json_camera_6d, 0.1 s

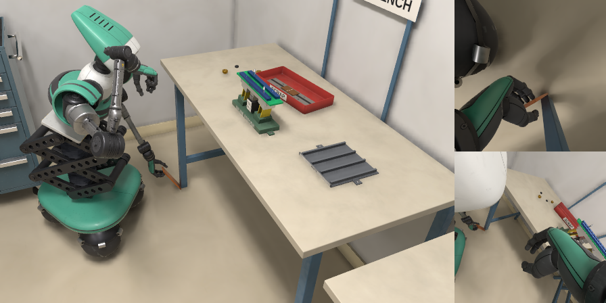R -324 -240 1672, -2 81 58, 64 -44 63, 25, tips 15 27 125, 24 66 126, 6 66 126, -10 40 66, -21 39 60. L -384 108 2566, 77 28 57, 52 -79 -31, 25, tips 15 -27 125, 21 -66 126, 4 -67 125, -12 -66 121, -28 -69 109. Base. Camera 1750, 2 -81 -58
{"right": {"position": [-0.324, -0.240, 1.672], "rotation": [-0.768, -0.382, 0.514, 0.640, -0.439, 0.631], "gripper": 0.025, "thumb": [0.015, 0.027, 0.125], "index": [0.024, 0.066, 0.126], "middle": [0.006, 0.066, 0.126], "ring": [-0.010, 0.040, 0.066], "little": [-0.021, 0.039, 0.060]}, "left": {"position": [-0.384, 0.108, 2.566], "rotation": [-0.368, -0.537, 0.759, 0.522, -0.795, -0.310], "gripper": 0.025, "thumb": [0.015, -0.027, 0.125], "index": [0.021, -0.066, 0.126], "middle": [0.004, -0.067, 0.125], "ring": [-0.012, -0.066, 0.121], "little": [-0.028, -0.069, 0.109]}, "base": [0.000, 0.000, 0.000]}

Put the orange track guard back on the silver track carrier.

{"right": {"position": [-0.324, -0.240, 1.672], "rotation": [-0.768, -0.382, 0.514, 0.640, -0.439, 0.631], "gripper": 0.025, "thumb": [0.015, 0.026, 0.125], "index": [0.024, 0.066, 0.126], "middle": [0.006, 0.066, 0.126], "ring": [-0.010, 0.040, 0.066], "little": [-0.021, 0.039, 0.060]}, "left": {"position": [-0.385, 0.111, 2.567], "rotation": [-0.368, -0.541, 0.756, 0.547, -0.784, -0.294], "gripper": 0.020, "thumb": [0.016, -0.030, 0.124], "index": [0.021, -0.064, 0.125], "middle": [0.004, -0.066, 0.124], "ring": [-0.012, -0.060, 0.121], "little": [-0.028, -0.063, 0.109]}, "base": [0.000, 0.000, 0.000]}
